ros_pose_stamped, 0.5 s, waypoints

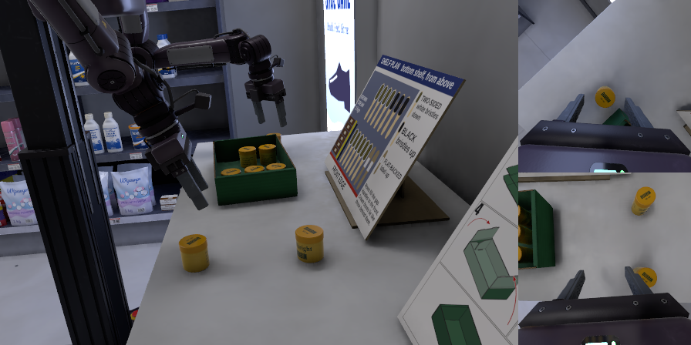R 253 -303 93, 37 3 -93, 7 -100 0, 74. L 417 211 91, 15 14 -98, 69 -72 0, 74. Base. Camera 353 -1036 389, 1 94 -34, 100 -4 -8
right_pose: {position: {x: 0.2531, y: -0.3029, z: 0.0935}, orientation: {x: -0.981, y: -0.035, z: -0.190, w: 0.007}}
right_gripper: {position: 0.0737}
left_pose: {position: {x: 0.4171, y: 0.2107, z: 0.0908}, orientation: {x: -0.923, y: -0.371, z: -0.096, w: 0.040}}
left_gripper: {position: 0.0745}
base: {forward: 0.0000, left: 0.0000, turn_left: 0.000}

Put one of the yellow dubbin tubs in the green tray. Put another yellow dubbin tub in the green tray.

right_pose: {position: {x: 0.2352, y: -0.3918, z: 0.0892}, orientation: {x: -0.981, y: -0.030, z: -0.189, w: 0.007}}
left_pose: {position: {x: 0.4182, y: 0.2118, z: 0.0904}, orientation: {x: -0.923, y: -0.371, z: -0.096, w: 0.039}}
